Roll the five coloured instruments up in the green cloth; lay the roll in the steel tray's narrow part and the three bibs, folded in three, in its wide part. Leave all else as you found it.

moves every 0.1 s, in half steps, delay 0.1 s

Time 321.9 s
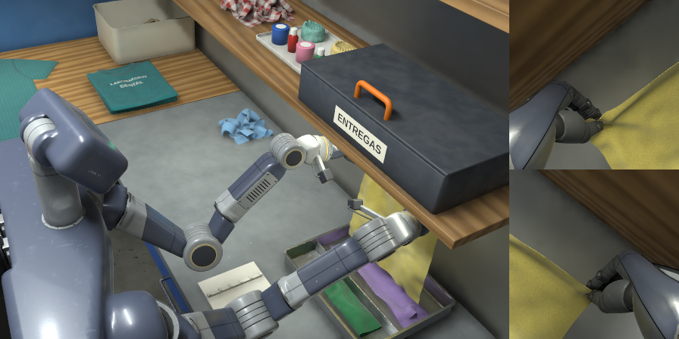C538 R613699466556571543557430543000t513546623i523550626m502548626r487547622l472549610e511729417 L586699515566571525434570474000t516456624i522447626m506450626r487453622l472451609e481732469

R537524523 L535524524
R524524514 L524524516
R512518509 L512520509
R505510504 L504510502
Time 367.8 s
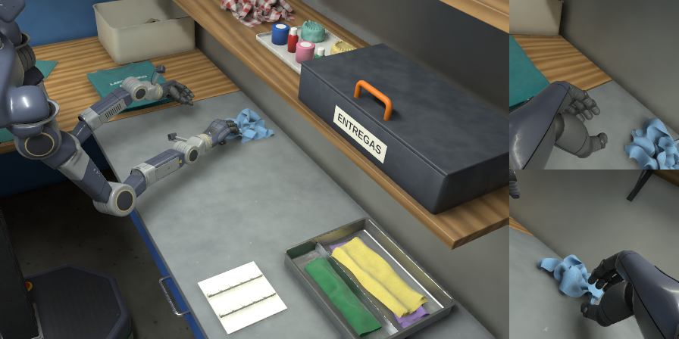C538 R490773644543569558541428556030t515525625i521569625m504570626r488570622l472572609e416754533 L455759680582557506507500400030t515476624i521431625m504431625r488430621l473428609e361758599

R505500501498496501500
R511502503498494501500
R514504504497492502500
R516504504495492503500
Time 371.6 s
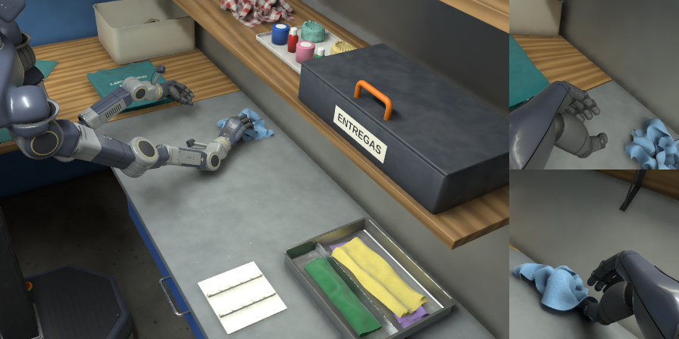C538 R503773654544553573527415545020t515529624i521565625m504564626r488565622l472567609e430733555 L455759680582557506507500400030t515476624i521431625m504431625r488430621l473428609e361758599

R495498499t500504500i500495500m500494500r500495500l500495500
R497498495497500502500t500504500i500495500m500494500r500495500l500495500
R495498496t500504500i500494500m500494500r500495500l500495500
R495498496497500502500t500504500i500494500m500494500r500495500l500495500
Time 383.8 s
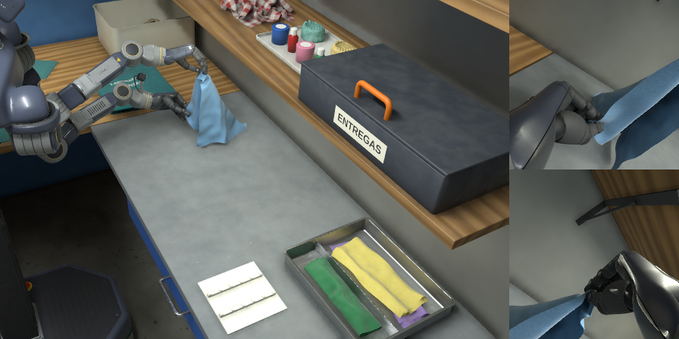C538 R470712648571570498565435540000t515544624i521552626m503545624r488547622l473549609e363718586 L455759657580537453450500414000t516458624i523449626m503455624r488453622l472451610e347764605

hold
hold
R503492482503496501500 L498484497507500500500
R509486464506492503500 L499470494514502501500
R513480451512488505500e469470502 L499456491520502502500
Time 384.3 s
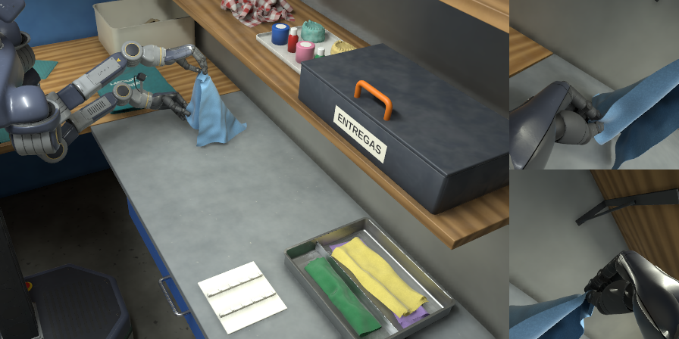C538 R471711646571571501565435541000t515544624i521552626m503545624r488547622l473549609e360717586 L455757657580539455450503414000t516458624i523449626m503455624r488453622l472451610e348763605

R516476444514484504500 L498450492524502505500
R516478444511486503500 L499448491525502504500
R515482447511490503500 L499450491527502503500
R513484451508492502500 L499452491527504503500e526492494
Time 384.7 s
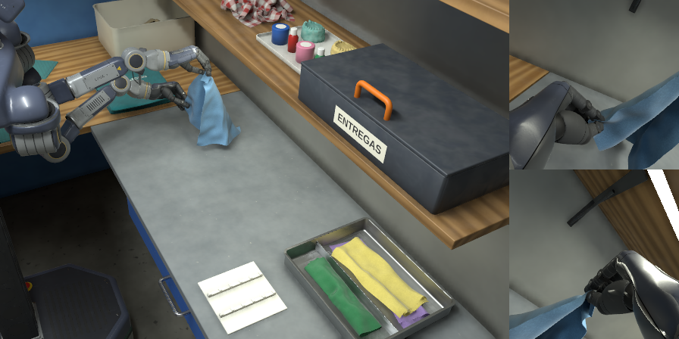C538 R474707635568572515562433541000t515543624i521552626m503545624r488547622l473549609e354707587 L455747656578549461448517416000t516457624i523449626m503455624r488453622l472451610e352762605

R512484453508492502500 L499454491526504505500
R511484456508490502500e520520502 L501456490525504504500
R511486459505490501500e524522502 L501456490527502503500
R510486462505492501500 L500458488527502503500
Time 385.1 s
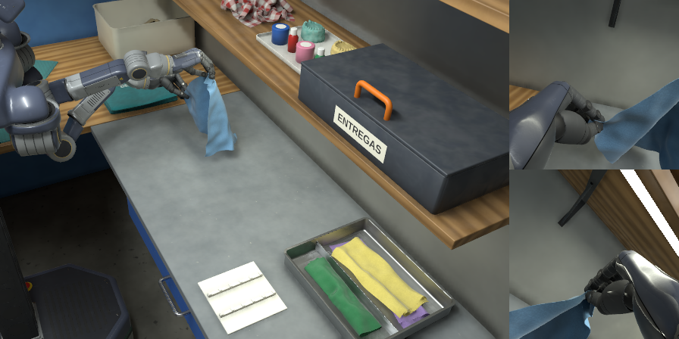C538 R477704627565572523561432541000t515543624i521552626m503545625r488547622l473549609e356709588 L455739655576557469445530422000t516456624i523449626m503455624r488453622l472452610e356761604

R506488464505494501500 L502456487525504504500
R506490464505494501500 L503458489525504504500
R506490466505494501500 L502458487527502503500
R507490468505496501500 L502460487527502503500
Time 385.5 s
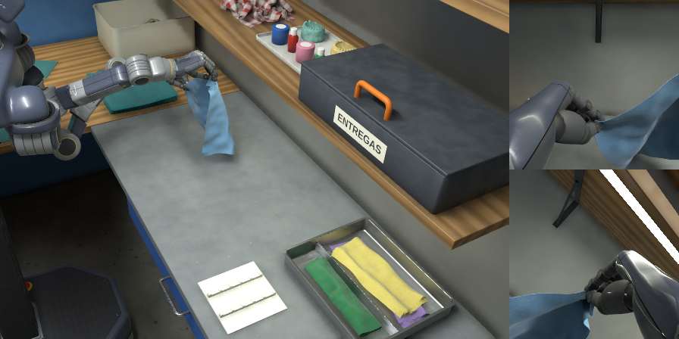C538 R478702619563572529560431541000t515543624i521552626m503545625r488547622l473549609e361714588 L456730653574565480442544431000t515456624i523449626m503455624r488453622l472452610e361759604

R507492468505496501500 L502460487525504504500
R507494468505496501500 L502460487526504505500
R505492469503496501500 L504458486528502504500
R505492469503496501500e519496505 L505456485527502503500
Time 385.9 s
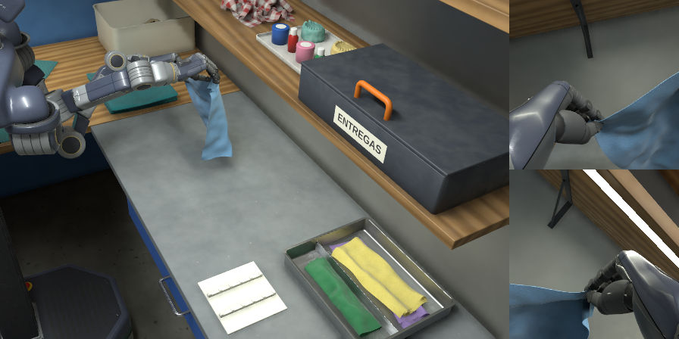C538 R480700613562571534559430540000t515543624i521552626m503545625r488547622l473549609e366716588 L456721651571570492439555443000t515455623i523449626m503454624r488453622l472452610e366757604

R505492469505496501500 L504456484525504504500
R504492467504496502500 L504456484525504504500
R502494468503496501500 L504454484527504503500
R503494470 L505450481527502503500
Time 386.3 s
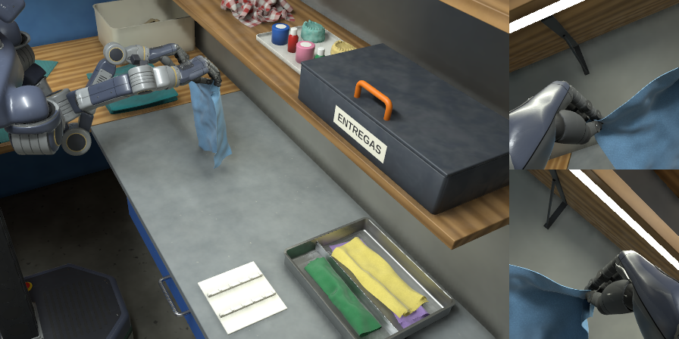C538 R481699606560571537558430541000t515543624i521552626m503545625r488547622l473549609e371715589 L458712649569572505437564456000t515455623i523449626m502454624r488453622l472452610e371754604

R503494470503498501500 L507450480525502504500
R503494473503496501500 L507456480523504503500
R500496477 L504464484518502503500
R500496484 L503472489514502501500
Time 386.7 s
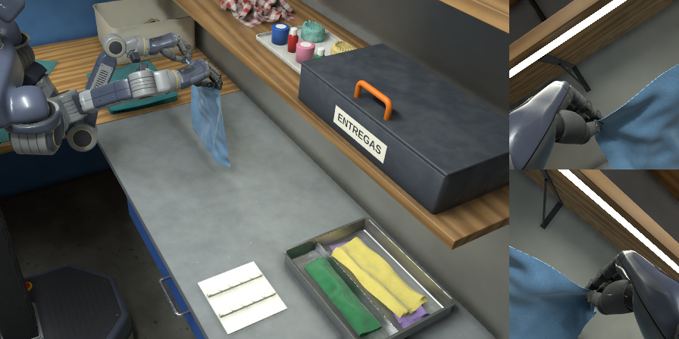C538 R482697600558570540557429541000t515543624i521551626m503545625r488547622l473549609e376716589 L459701645567571519434570472000t514454623i523449626m502453624r488453622l472452610e379749604

R500496488 L501478490510502501500e515488494
L499488494
R498498497
L499498498502500499500t505473486
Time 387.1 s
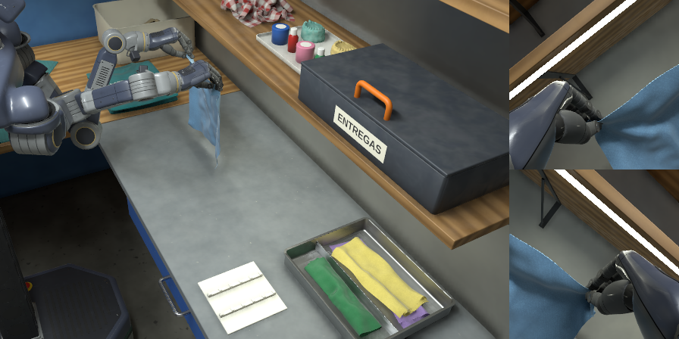C538 R483697598558571540557429541000t515543624i521551626m503545625r488547622l473549609e377716589 L460697644567571523433571477000t514454623i523449626m502453625r488453622l472452610e381747603

hold
hold
L497500499
hold
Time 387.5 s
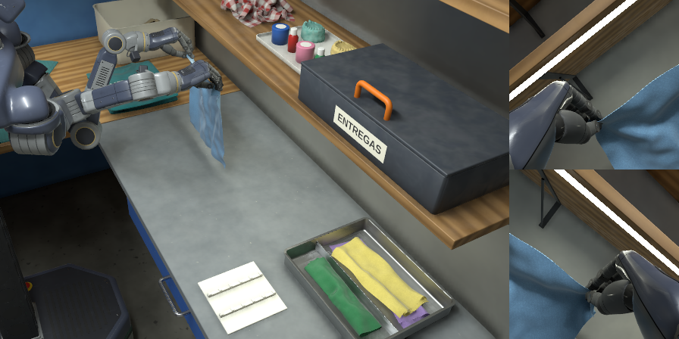C538 R482697598558571540557429541000t515543624i521551626m503545625r488547622l473549609e377716589 L460697644567570523433571477000t514454623i523449626m502453625r488453622l472452610e380747603

R499500498
L497500499
R499500498 L497500499
hold
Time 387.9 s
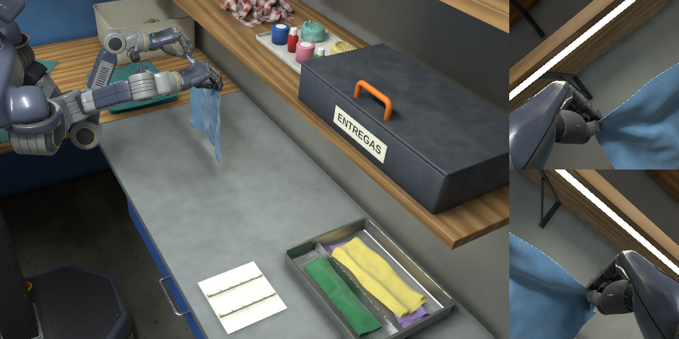C538 R483697598558571540558429541000t515543624i521551626m503545625r488547622l473549609e377716589 L460697644567571523433571477000t514454623i523449626m502452625r488453622l472452610e380747603

hold
hold
hold
hold
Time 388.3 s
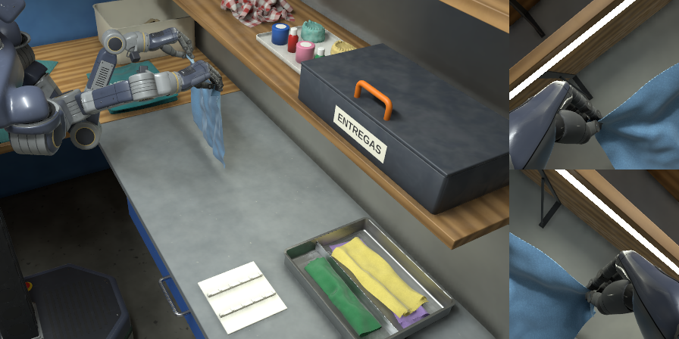C538 R483697598558571540558429541000t515543624i521551626m503545625r488547622l473549609e377716589 L460697644567570523433571477000t514454623i523449626m502452625r488453622l472452610e380747603

hold
hold
hold
hold
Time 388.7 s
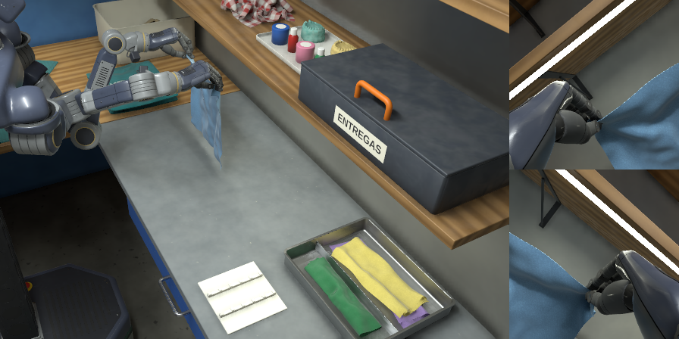C538 R483697598558571540558429541000t515543624i521551626m503545625r488547622l473549609e377716589 L460697644567570523433571477000t514454623i523449626m502452625r488453622l472452610e380747603

hold
hold
hold
hold
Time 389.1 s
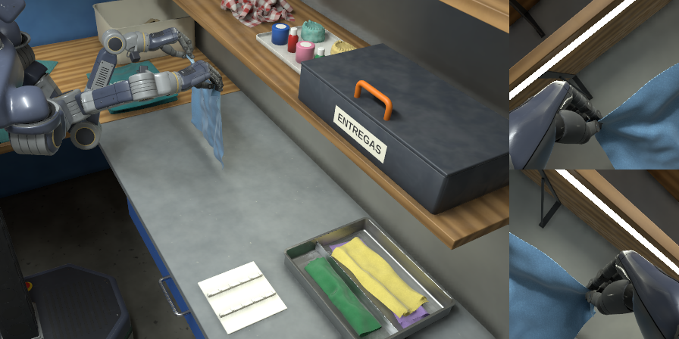C538 R483697598558571540558429541000t515543624i521551626m503545625r488547622l473549609e377716589 L460697644567570523433571477000t514454623i523449626m502452625r488453622l472452610e380747603

hold
hold
hold
hold
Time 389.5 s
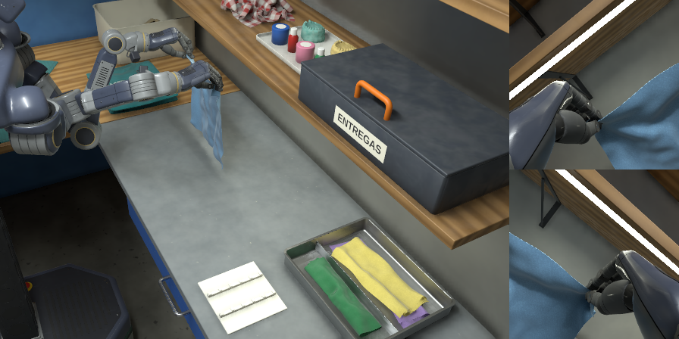C538 R483697598558571540558429541000t515543624i521551626m503545625r488547622l473549609e377716589 L460697644567570523433571477000t514454623i523449626m502452625r488453622l472452610e380747603

hold
hold
hold
hold
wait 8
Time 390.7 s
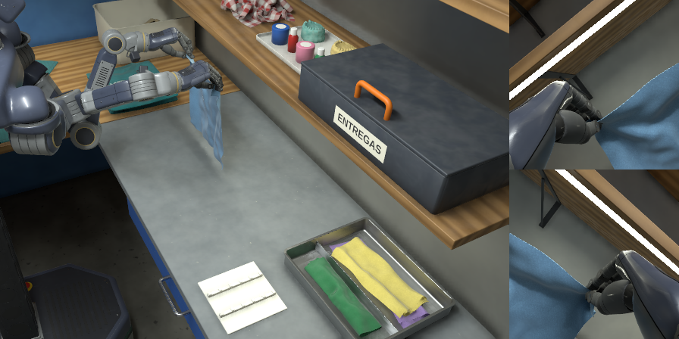C538 R483697598558571540558429541000t515543624i521551626m503545625r488547622l473549609e377716589 L460697644567570523433571477000t514454623i523449626m502452625r488453622l472452610e380747603

hold
hold
hold
hold
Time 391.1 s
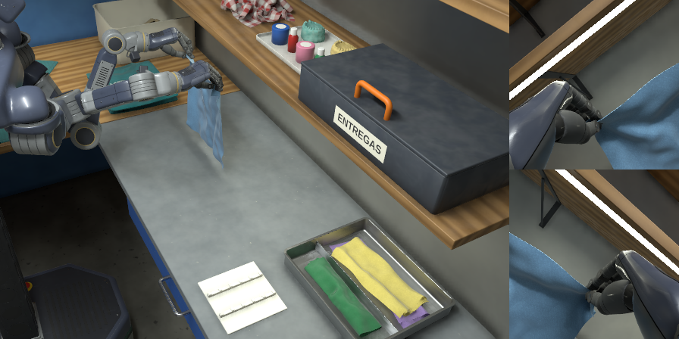C538 R483697598558571540558429541000t515543624i521551626m503545625r488547622l473549609e377716589 L460697644567570523433571477000t514454623i523449626m502452625r488453622l472452610e380747603

hold
hold
hold
hold
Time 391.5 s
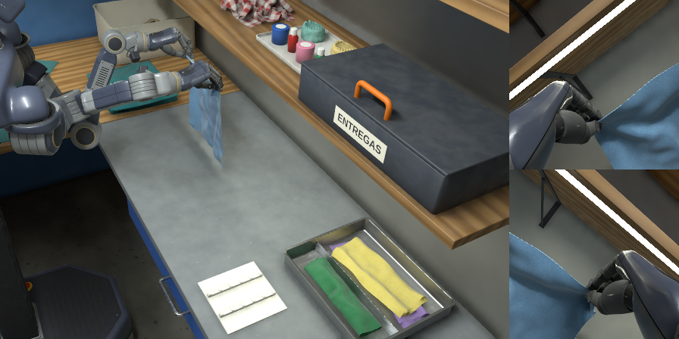C538 R483697598558571540558429541000t515543624i521551626m503545625r488547622l473549609e377716589 L460697644567570523433571477000t514454623i523449626m502452625r488453622l472452610e380747603

hold
hold
hold
hold
hold
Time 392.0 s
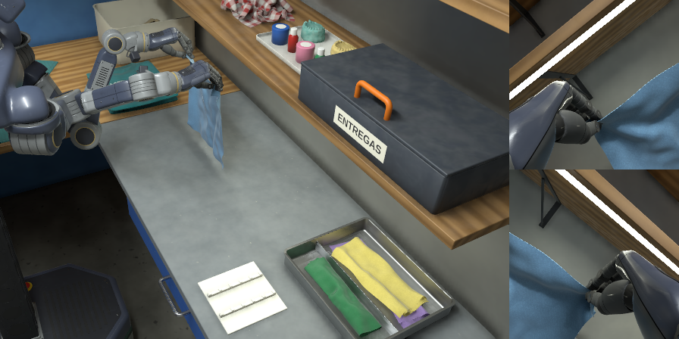C538 R483697598558571540558429541000t515543624i521551626m503545625r488547622l473549609e377716589 L460697644567570523433571477000t514454623i523449626m502452625r488453622l472452610e380747603

hold
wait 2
B500497500
B501491500
B501485500
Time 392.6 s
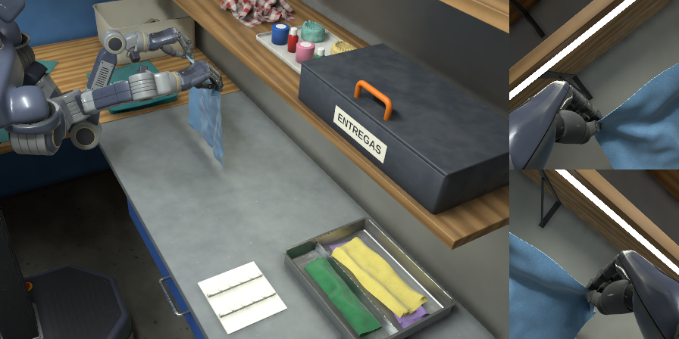C538 R483697597559571540557429541000t515543624i521551626m503545625r488547622l473549609e377716589 L460697644567570523433571477000t514454623i523449626m502452625r488453622l472452610e380747603

R502500492503500501500 B501478500
B502472500
B502466500
B502461500
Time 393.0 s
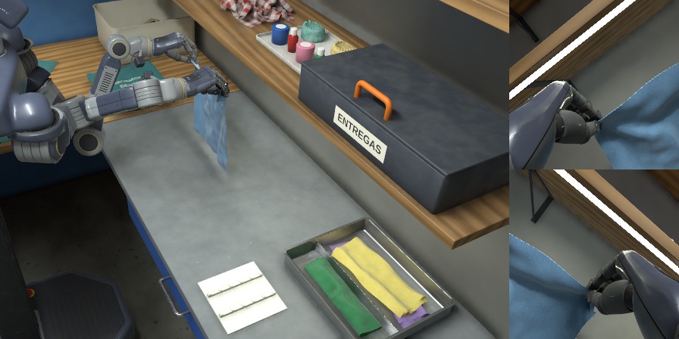C538 R489697586558570541558429540000t515543624i521551626m503545625r488547622l473549609e384716578 L467697632567570523433571477000t514454623i523449626m502452625r488453622l472452610e387747592

B503455500
B503451500
B503446500
B504442500
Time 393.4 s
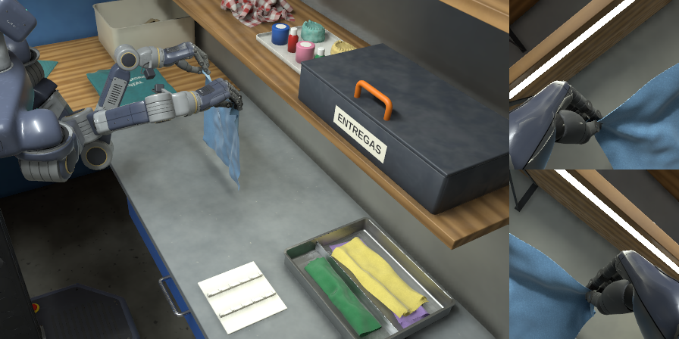C538 R499697570558570541558429540000t515543624i521551626m503545625r488547622l473549609e392716564 L476697616567570523433571477000t514454623i523449626m502452625r488453622l472452610e395747578

B504439500
B504436500
B504433500
B504431500
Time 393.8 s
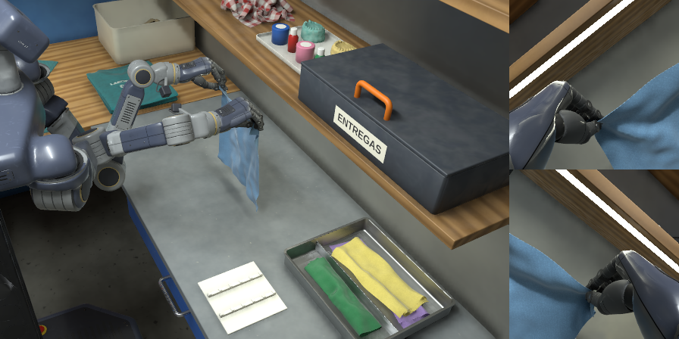C538 R515697543558570541558429540000t515543624i521551626m503545625r488547622l473549609e410716534 L492697589567570523433571477000t514454623i523449626m502452625r488453622l472452610e413747548

B504430500
B504430501
B504430501
B504430500
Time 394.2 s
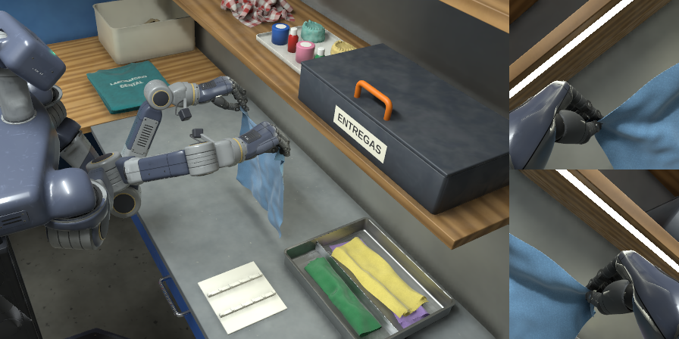C538 R531697515558570541558429540000t515543624i521551626m503545625r488547622l473549609e425716507 L508697561567570523433571477000t514454623i523449626m502452625r488453622l472452610e429747521

B504431500
B505432500
B504434500
B504438500
